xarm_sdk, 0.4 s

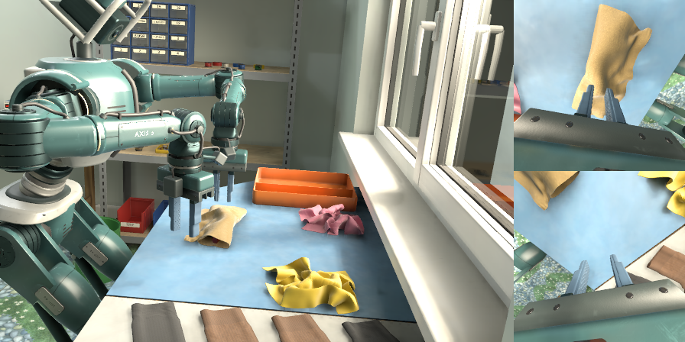R 348 -301 845, 1 1 -100, 87 -50 0, 39. L 389 -28 823, 1 0 -100, -100 -3 -1, 21. Base. Camera 541 -1229 1242, -6 96 -28, 100 7 6
right.set_servo_cartesian([348.4, -300.7, 845.1, 179.9, -0.7, 60.1])
right.set_gripper_position(303)
left.set_servo_cartesian([389.2, -28.1, 822.7, -179.5, -0.3, -88.0])
left.set_gripper_position(161)
base.move(0.0, 0.0, 0.0)

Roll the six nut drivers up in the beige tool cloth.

right.set_servo_cartesian([348.6, -300.4, 845.1, 179.9, -0.7, 60.1])
left.set_servo_cartesian([387.6, -30.3, 810.6, -179.5, -0.2, -89.5])
left.set_gripper_position(609)
base.move(-0.2, 0.1, 0.0)
